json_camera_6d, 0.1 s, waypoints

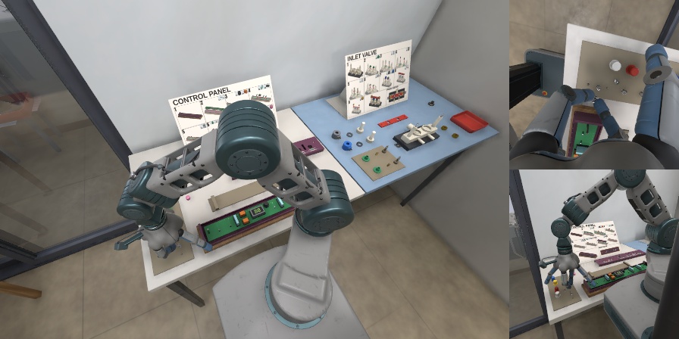R -248 223 683, -1 61 79, 15 -78 60, 5, tips 0 -12 157, 111 0 148, 0 12 157, -112 0 148. Base. Head -23 52. Camera 759, 0 -61 -79
{"arm": {"position": [-0.248, 0.223, 0.683], "rotation": [-0.989, -0.124, 0.086, 0.151, -0.782, 0.604], "gripper": 0.005, "thumb": [0.000, -0.012, 0.157], "index": [0.111, 0.000, 0.148], "middle": [0.000, 0.012, 0.157], "ring": [-0.112, 0.000, 0.148]}, "base": [0.000, 0.000, 0.000], "head": [-0.397, 0.915]}

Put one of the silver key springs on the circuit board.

{"arm": {"position": [-0.222, 0.211, 0.685], "rotation": [-0.989, -0.115, 0.088, 0.145, -0.783, 0.605], "gripper": 0.000, "thumb": [0.000, -0.008, 0.155], "index": [0.107, 0.000, 0.151], "middle": [0.000, 0.006, 0.154], "ring": [-0.110, 0.000, 0.149]}, "base": [0.000, 0.000, 0.000], "head": [-0.395, 0.915]}
